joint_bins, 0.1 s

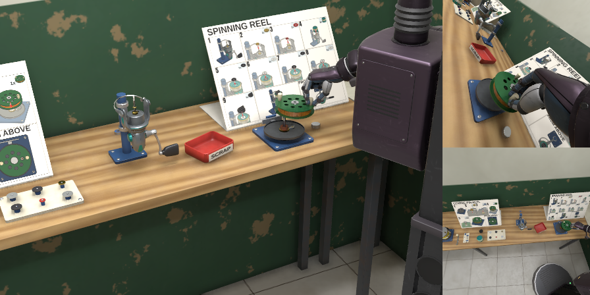R joints -1 79 -18 122 45 -29 30, 451 -273 874, 28 11 -95, 89 35 30, 4, tips 12 30 104, 20 46 105, 5 47 104, -8 35 47, -18 35 43. Torso joints 626. Base. Camera -491 1082 1620, 60 -64 -48, -73 -68 -2

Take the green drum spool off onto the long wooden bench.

121 150 118 123 110 156 155 0 128 128 128 128 128 128 128 128 128 128 128 128 128 128 128 128 128 128 128
